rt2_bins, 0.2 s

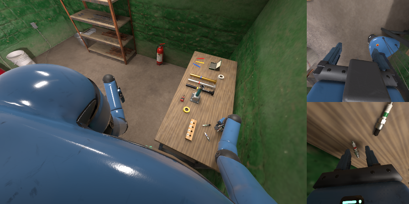R 620 -300 53, 15 -9 -98, 49 87 0, 44. L 361 544 178, 0 0 -100, 0 -100 0, 94. Base. Camera 89 35 917, 45 27 -85, 52 -86 0

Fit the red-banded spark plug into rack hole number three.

0 130 120 127 128 128 136 135 128 128 128 128 128 128 0 128 128 128
